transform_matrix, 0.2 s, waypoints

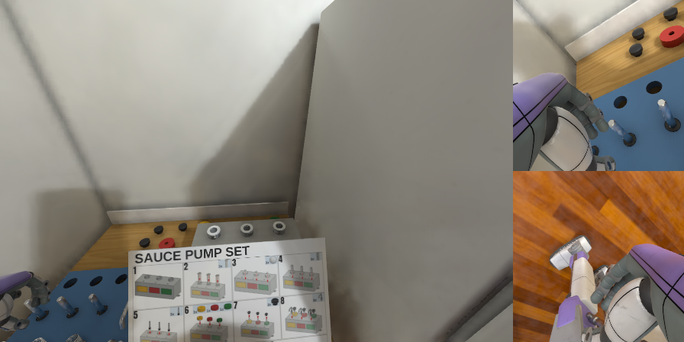R -29 -214 491, 75 43 -51, -60 12 -79, 30, tips 15 25 124, 21 69 125, 4 69 126, -12 70 122. L 272 545 906, 1 0 -100, -88 -48 0, 28, tips 15 -25 124, 24 -69 126, 7 -69 126, -10 -40 66. Base. Camera 173 18 1353, 88 17 -45, 20 -98 0
right matrix: 0.282 -0.603 0.746 -0.029 -0.893 0.119 0.434 -0.214 -0.351 -0.789 -0.505 0.491; gripper: 0.030; thumb: 0.015 0.025 0.124; index: 0.021 0.069 0.125; middle: 0.004 0.069 0.126; ring: -0.012 0.070 0.122
left matrix: 0.476 -0.880 0.006 0.272 -0.880 -0.476 -0.002 0.545 0.005 -0.005 -1.000 0.906; gripper: 0.028; thumb: 0.015 -0.025 0.124; index: 0.024 -0.069 0.126; middle: 0.007 -0.069 0.126; ring: -0.010 -0.040 0.066
base: 0.000 0.000 0.000

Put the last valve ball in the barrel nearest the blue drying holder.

right matrix: 0.282 -0.603 0.746 -0.028 -0.893 0.119 0.435 -0.214 -0.351 -0.788 -0.505 0.491
left matrix: 0.594 -0.805 -0.004 0.222 -0.805 -0.594 0.005 0.569 -0.006 0.000 -1.000 0.893; ring: -0.010 -0.041 0.065
